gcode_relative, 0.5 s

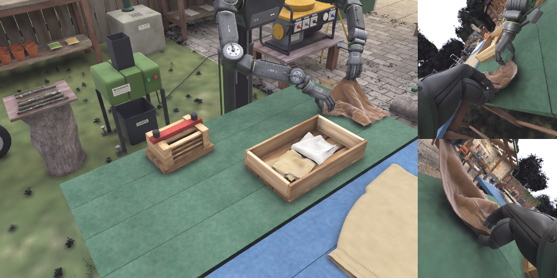R 628 -96 20, 27 14 -95, 84 45 30, 23, tips 13 24 103, 18 59 105, 3 60 105, -11 58 102, -23 60 92. L 599 91 96, 15 -22 -96, -56 78 -27, 0, tips 15 -37 102, 20 -47 105, 4 -45 104, -11 -40 102, -23 -42 92. Base. Camera 1391 -1245 858, -66 44 -60, 59 80 -6

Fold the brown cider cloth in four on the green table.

T1 G91 G1 X-5.6 Y-3.4 Z-2.3 A-1.0 B1.9 C-0.1 S15.3
T1 M100 (thumb) -0.3 4.6 -0.5
T1 M100 (index) 0.0 -4.8 -0.2
T1 M100 (middle) 0.0 -4.1 -0.5
T1 M100 (ring) 0.0 -6.7 0.0
T1 M100 (little) -0.2 -6.7 0.0
T2 G91 G1 X0.0 Y0.0 Z0.0 A0.0 B0.0 C0.0 S0.5
